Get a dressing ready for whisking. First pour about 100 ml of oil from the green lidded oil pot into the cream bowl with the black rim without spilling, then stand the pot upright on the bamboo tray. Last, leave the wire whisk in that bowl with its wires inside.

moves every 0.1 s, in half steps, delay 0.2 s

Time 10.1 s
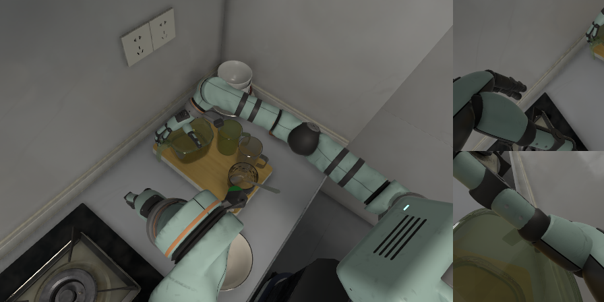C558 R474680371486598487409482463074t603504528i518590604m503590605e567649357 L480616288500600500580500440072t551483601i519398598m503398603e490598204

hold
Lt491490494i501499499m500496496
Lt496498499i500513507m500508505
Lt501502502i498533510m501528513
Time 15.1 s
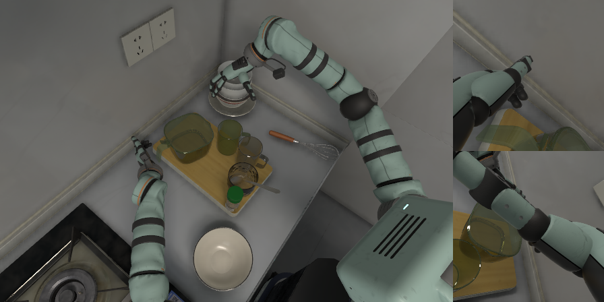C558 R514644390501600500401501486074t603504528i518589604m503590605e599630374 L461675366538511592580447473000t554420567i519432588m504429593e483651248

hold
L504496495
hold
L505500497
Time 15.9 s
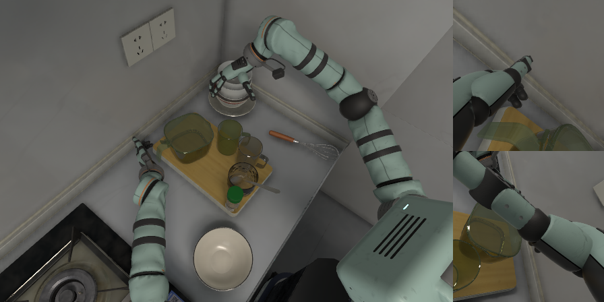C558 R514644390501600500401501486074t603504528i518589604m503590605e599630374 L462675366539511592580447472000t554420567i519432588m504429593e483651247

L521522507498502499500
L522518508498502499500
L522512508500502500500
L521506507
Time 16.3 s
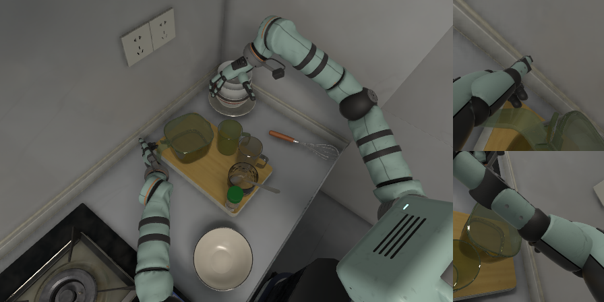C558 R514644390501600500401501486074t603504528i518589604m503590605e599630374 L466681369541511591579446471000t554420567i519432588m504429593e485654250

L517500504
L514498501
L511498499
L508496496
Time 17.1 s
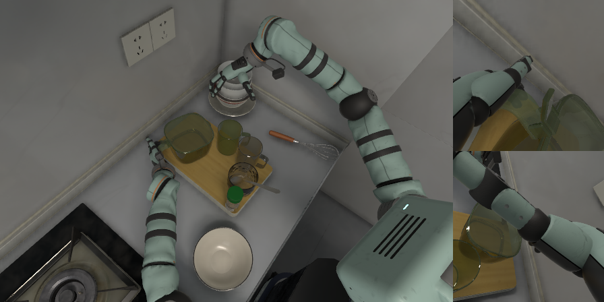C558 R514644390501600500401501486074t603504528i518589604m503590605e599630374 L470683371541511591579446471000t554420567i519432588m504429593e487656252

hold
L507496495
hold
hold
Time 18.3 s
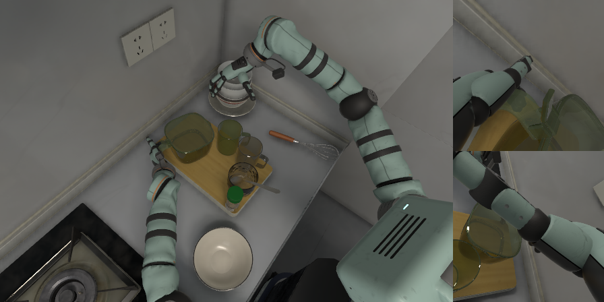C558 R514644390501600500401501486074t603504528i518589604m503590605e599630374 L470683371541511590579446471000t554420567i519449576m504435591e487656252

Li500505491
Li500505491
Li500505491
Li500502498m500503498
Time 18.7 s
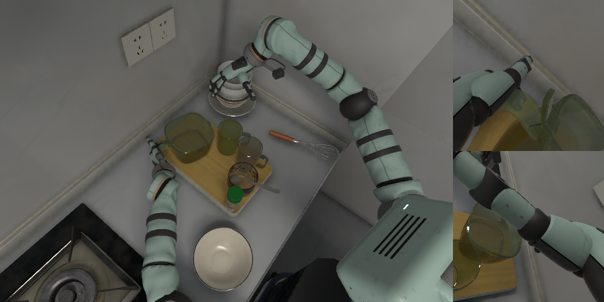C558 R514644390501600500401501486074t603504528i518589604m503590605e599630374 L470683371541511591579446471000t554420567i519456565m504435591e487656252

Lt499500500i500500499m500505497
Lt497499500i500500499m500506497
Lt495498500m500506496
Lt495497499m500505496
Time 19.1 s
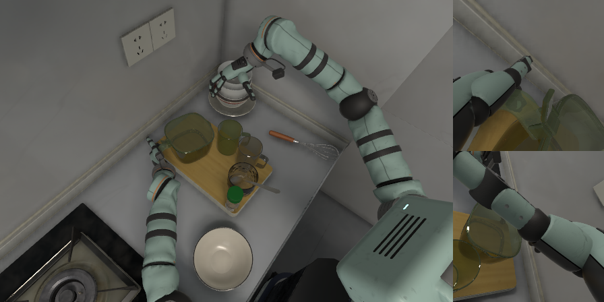C558 R514644390501600500401501486074t603504528i518589604m503590605e599630374 L470683371541511591579446471000t554420567i519458561m504438589e487656252

Lt495498499i500500498m500504497
Li500500498m500503498
Li500500498m500503498
Lt498499500i500500498m500503498
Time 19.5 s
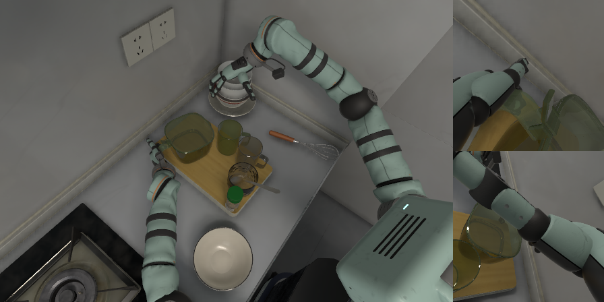C558 R514644390501600500401501486074t603504528i518589604m503590605e599630374 L470683371541511590579446471000t548417566i519458559m504444585e487656252

Li500500498m500503497
Li500500498m500503497
Li500500498
Li500500498m500503497
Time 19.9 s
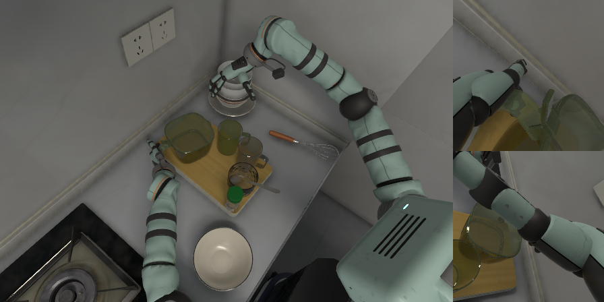C558 R514644390501600500401501486074t603504528i518589604m503590605e599630374 L470683371541511590579446471000t546416566i519458557m504447582e487656252

hold
Lm500503496
Li500500498m500503495
Lm500504495
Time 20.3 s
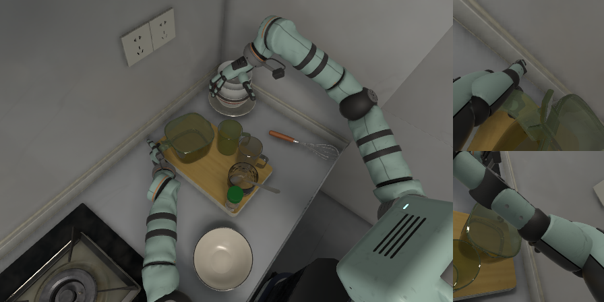C558 R514644390501600500401501486074t603504528i518589604m503590605e599630374 L470683371541511590579446471000t545416566i519459556m504451578e487656253

Li501500497m500503494
Li501499497m500503494
Li500499496m500503493
Li500499495m500502494
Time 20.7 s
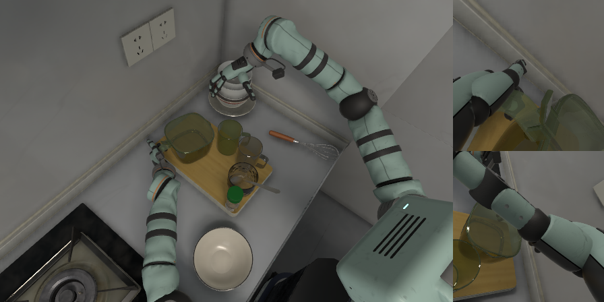C558 R514644390501600500401501486074t603504528i518589604m503590605e599630374 L470683371541511590579446471000t545416566i519460555m504454572e487656253

Lm500502494
L505496494t501501500m500501494
Lt503501501i501499495m500501494
Lt506502501m500501494
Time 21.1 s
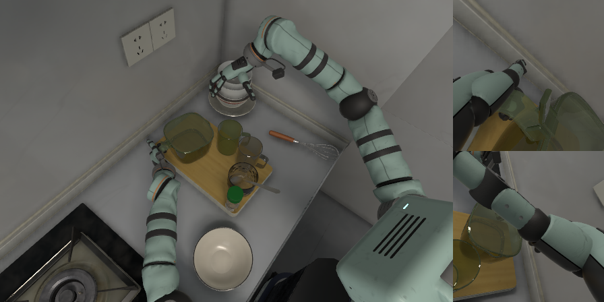C558 R514644390501600500401501486074t603504528i518589604m503590605e599630374 L470683371541511591579447471000t545416565i519460553m504457563e487656253

R501496496 L505494494t507503501m500500495
L505490494t506503501m500500495
L505488494m500499495
L506484492m500499495e499492502
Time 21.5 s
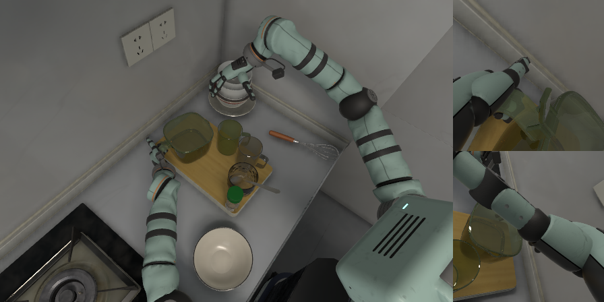C558 R514644390501600500401501486074t603504528i518589604m503590605e599630374 L470683371541511591579447471000t552418566i519461553m504457557e487656253

L506478492503500500500m500499495e499488502
L505472494504500501500m500499495
L504462495503500503500m500499495
L503456497505500504500m500499495
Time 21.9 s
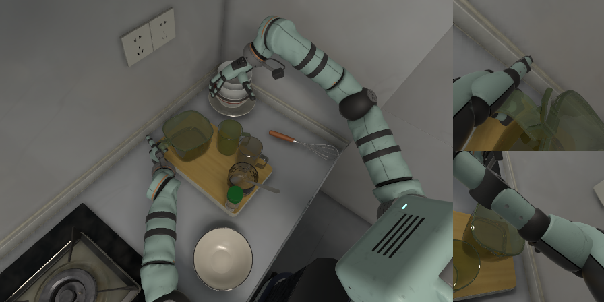C558 R514644390501600500401501486074t603504528i518589604m503590605e599630374 L470680371541511591580447470000t554420567i519461553m504458553e486654252

L501454498508498506500m500498495
L501458498506498508500m500498495
L504462498505500507500m500498495
L504470498505500504500m500498495
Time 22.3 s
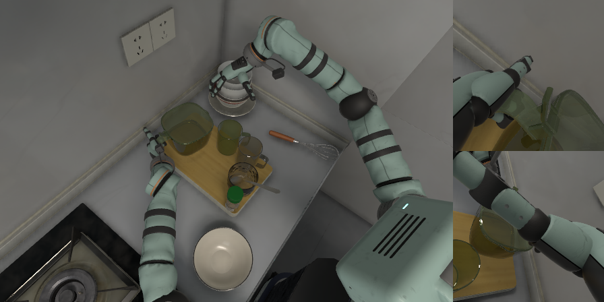C558 R514644390501600500401501486074t603504528i518589604m503590605e599630374 L469671372540509591582452469000t554420567i519461553m504460550e486651252

L504478495504500501500i500499495
Lm500498495
L505494494
Li501498495
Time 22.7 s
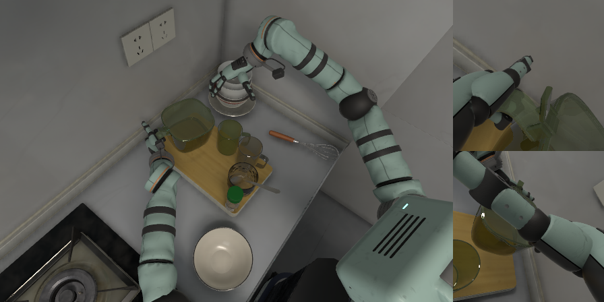C558 R514644390501600500401501486074t603504528i518589604m503590605e599630374 L469666373540508591584456468000t554420567i519462552m504461548e486649252

L505496494500500500500
hold
L499496486498504499500
L488494474497508497500
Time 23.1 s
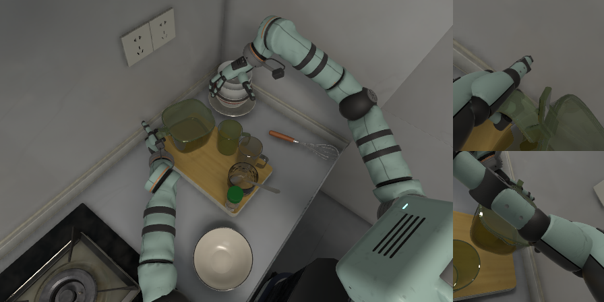C558 R514644390501600500401501486074t603504528i518589604m503590605e599630374 L469666373540508591584456468000t554420567i519462552m504461547e486649252

L481492453495512496500
L482488436494516498500
L491486417495524503500
L502482403495528506500
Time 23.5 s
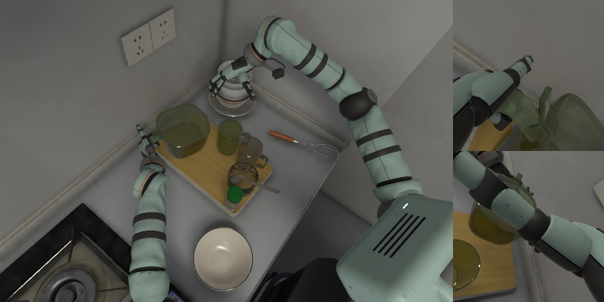C558 R514644391501600500401500486074t603504528i518589604m503590605e599630374 L465666367546510588581454463000t554420567i519462552m504461547e483647248

L514480398497530510500
L523480397497530513500e476516416
L526480397497530513500e484512419
L526482397495532512500e490514424
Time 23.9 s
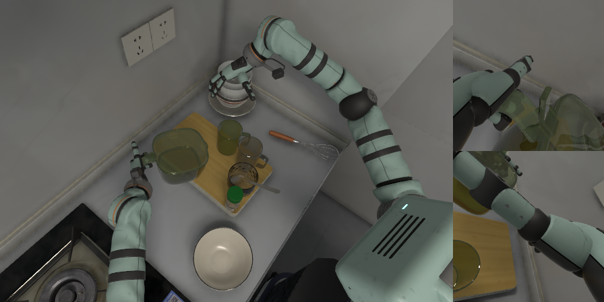C558 R514644390501600500401501486074t603504528i518589604m503590605e599630374 L467663344563518576575459448000t554420567i519462551m504461547e474650225

L527482398495532512500
L526484399498530512500
L526484399498530512500
L527484401497530513500
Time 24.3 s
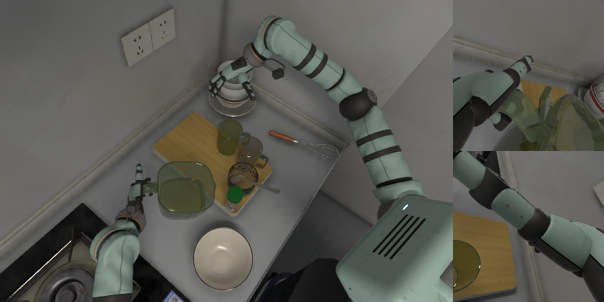C558 R514644390501600500401501486074t603504528i518589604m503590605e599630374 L473661321575526561566465434000t554420567i519462551m504461547e473652207

L526482412496526515500
L523478428498522519500
L519476448498516524500
L515474469500510528500
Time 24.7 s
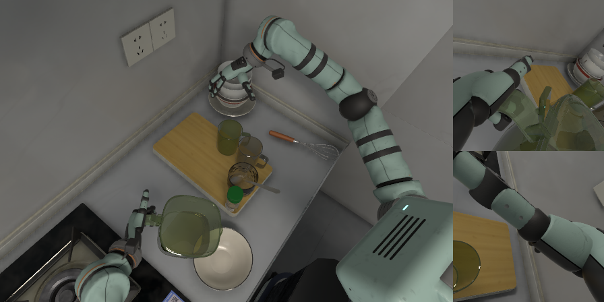C558 R514644390501600500401501486074t603504528i518589604m503590605e599630374 L478658302580537547558473423000t554420567i519462551m504461547e475650192

L514472483502506533500
L514470493503504534500
L514472496503502534500
L517476496503500534500
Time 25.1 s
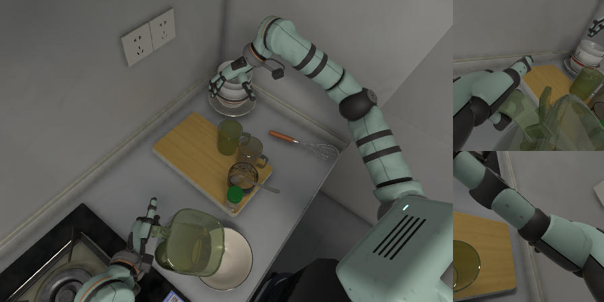C558 R513644390501600500401501486074t603504528i518589604m503590605e599630374 L480654298572553544559486420000t554420567i519462551m504461547e476646189

L518480497503500531500
L518484497502500525500
L514488496502500520500
L513488497503500515500
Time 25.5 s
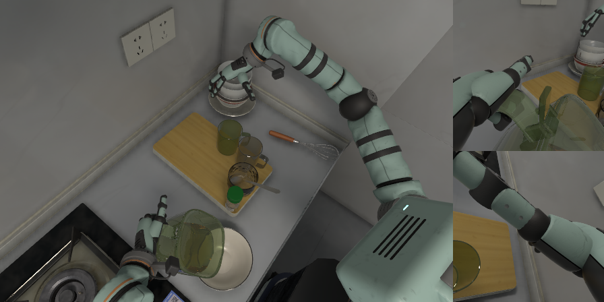C558 R514644390501600500401501486074t603504528i518589604m503590605e599630374 L483650298557568546560504420000t554420567i519462551m504461547e477641187

L511492496503500513500
L510494498500500510500
L508494496499500507500e500490503
L508494496499500507500
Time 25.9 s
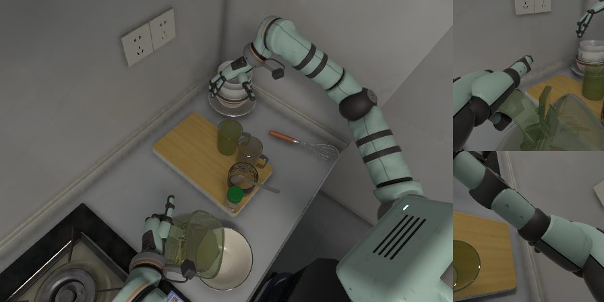C558 R513644390501600500401501486074t603504528i518589604m503590605e599630374 L485650297549573547559512420000t555420567i519462551m504461547e477639185

L508492496501500508500
L508494499502500507500
L508494499501500506500
L508494496499500507500
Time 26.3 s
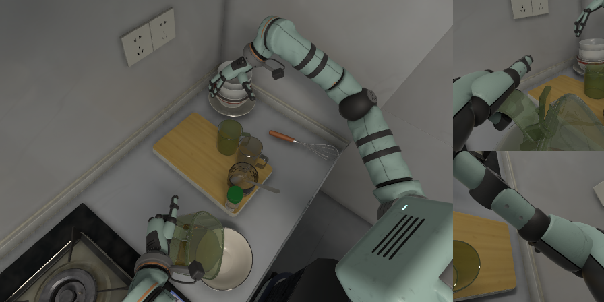C558 R514644390501600500401501486074t603504528i518589604m503590605e599630374 L486649297544576548558517420000t555420567i519462551m504461547e478637185

L507494498499500507500
L507494498
L505496497500500503500
hold
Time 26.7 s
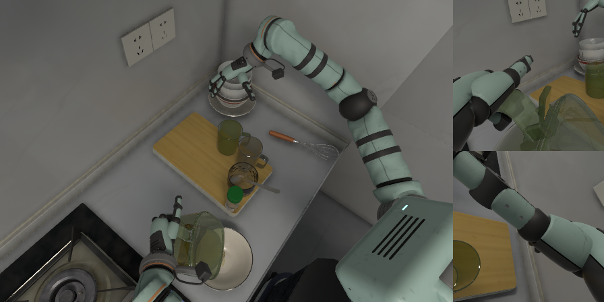C558 R514644390501600500401501486074t603504528i518589604m503590605e599630374 L487649297540578548557520420000t555420567i519462551m504461547e478637185

hold
hold
hold
hold
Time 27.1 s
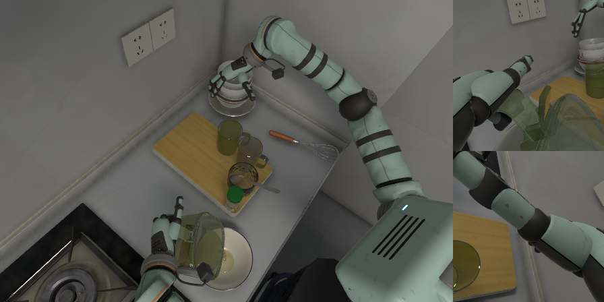C558 R514644390501600500401501486074t603504528i518589604m503590605e599630374 L487649297539578548557521420000t555420567i519462551m504461547e478637184

hold
hold
hold
hold
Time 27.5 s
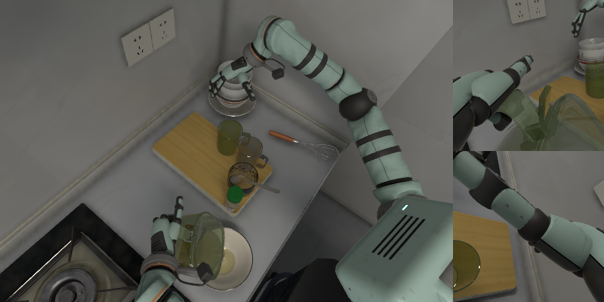C558 R514644390501600500401501486074t603504528i518589604m503590605e599630374 L487649297539578548557521420000t555420567i519462551m504461547e478637184

hold
hold
hold
hold
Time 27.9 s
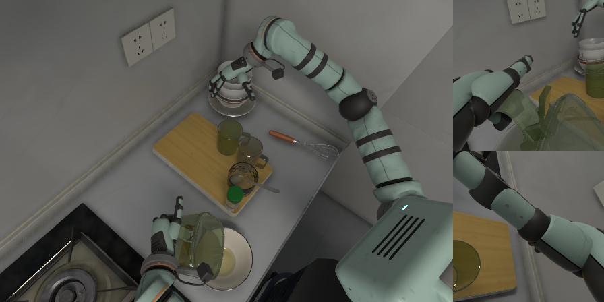C558 R514644390501600500401501486074t603504528i518589604m503590605e599630374 L487649297539578548557521420000t555420567i519462551m504461547e478637184

hold
hold
hold
hold
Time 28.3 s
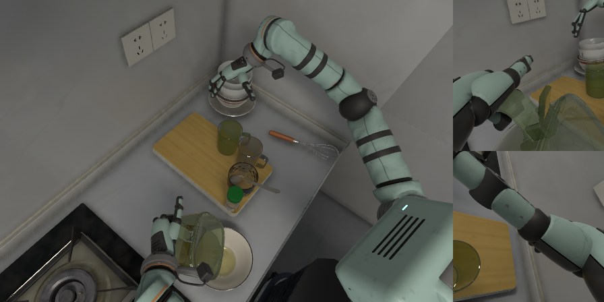C558 R514644390501600500401501486074t603504528i518589604m503590605e599630374 L487649297539578548557521420000t555420567i519462551m504461547e478637184

hold
L500496503
hold
hold
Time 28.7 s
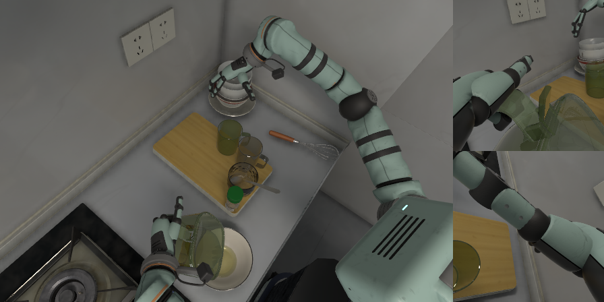C558 R514644390501600500401501486074t603504528i518589604m503590605e599630374 L487649297539578548557521420000t555420567i519462551m504461547e478637184

hold
hold
hold
hold
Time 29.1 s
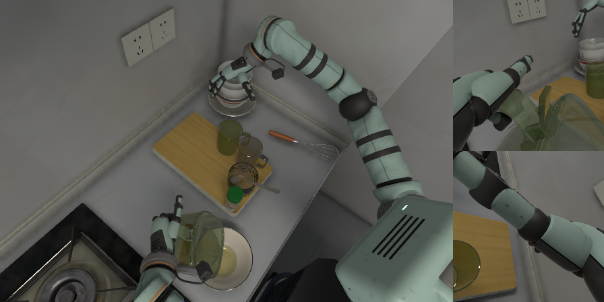C558 R514644390501600500401501486074t603504528i518589604m503590605e599630374 L487649297539578548557521420000t555420567i519462551m504461547e478637185

hold
hold
hold
hold
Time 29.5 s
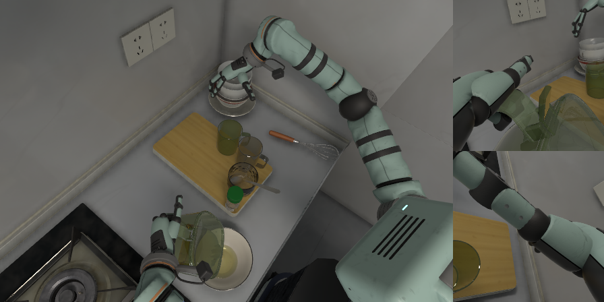C558 R514644390501600500401501486074t603504528i518589604m503590605e599630374 L487649297539578548557521420000t555420567i519462551m504461547e478637185

hold
hold
hold
hold
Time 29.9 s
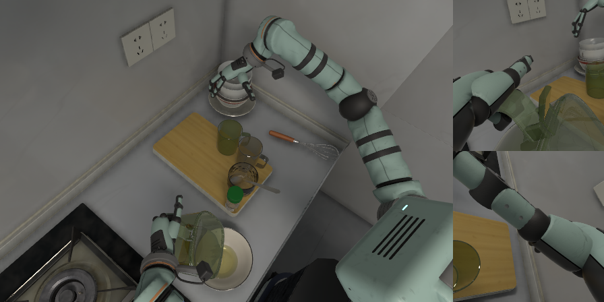C558 R514644390501600500401501486074t603504528i518589604m503590605e599630374 L487649297539578548557521420000t555420567i519462551m504461547e478637185

hold
hold
hold
hold
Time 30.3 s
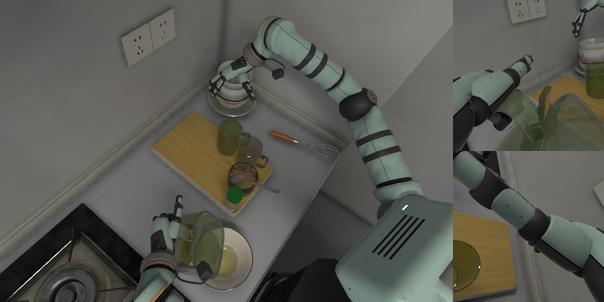C558 R514644390501600500401501486074t603504528i518589604m503590605e599630374 L487649297539578548557521420000t555420567i519462551m504461547e478637185

hold
hold
hold
hold
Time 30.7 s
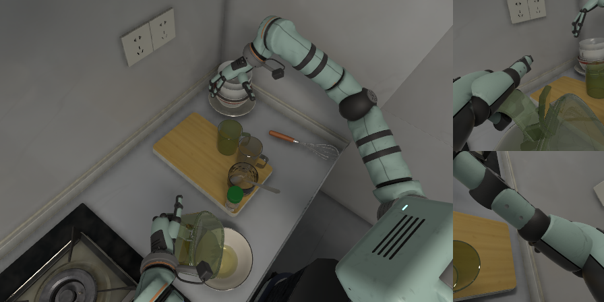C558 R514644390501600500401501486074t603504528i518589604m503590605e599630374 L487649297539578548557521420000t555420567i519462551m504461547e478637185

hold
hold
hold
hold
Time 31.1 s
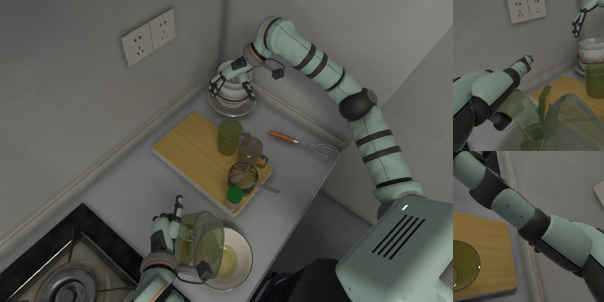C558 R514644390501600500401501486074t603504528i518589604m503590605e599630374 L487649297539578548557521420000t555420567i519462551m504461547e478637185

hold
hold
hold
hold
